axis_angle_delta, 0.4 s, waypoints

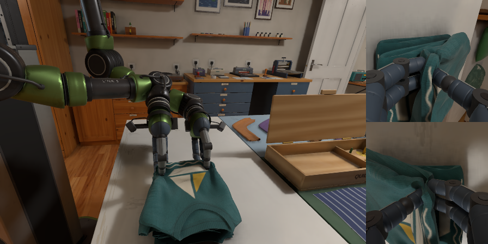R 423 -7 75, 16 -35 -92, -40 83 -39, 1, tips 0 -9 142, 12 9 144, -12 10 145. L 528 44 75, 31 -66 -69, 30 -62 73, 1, tips 0 9 142, 12 -9 145, -12 -9 145. Base. Camera 569 -366 362, -23 90 -37, 96 26 3

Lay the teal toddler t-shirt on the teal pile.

right position: -0.5 1.1 -1.0; rotation: -0.89 -0.46 0.00 1.4; gripper: 0.0; thumb: 0.0 1.8 -1.0; index: 0.0 -1.4 -0.6; middle: 0.0 -1.5 -0.7
left position: -0.5 1.1 -1.0; rotation: -0.82 -0.57 0.00 1.1; gripper: 0.0; thumb: 0.0 -1.7 -1.0; index: 0.0 1.3 -0.7; middle: 0.0 1.4 -0.7
base: 0.0 0.0 0.0
